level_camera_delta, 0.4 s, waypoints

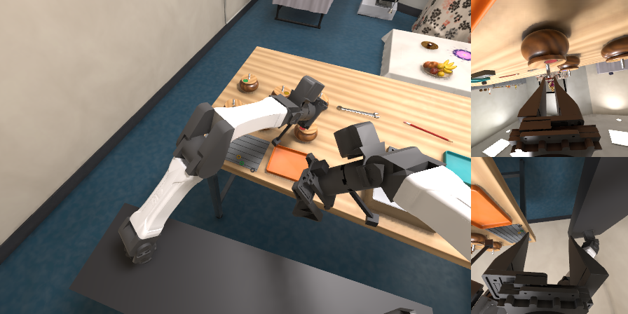R 168 514 212, -61 77 18, -49 -19 -85, 75. L 259 562 537, 63 54 56, -63 -6 77, 15. Camera 1495, 0 83 56, 100 0 0

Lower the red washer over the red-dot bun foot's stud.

R500500500 L502502502501500500499
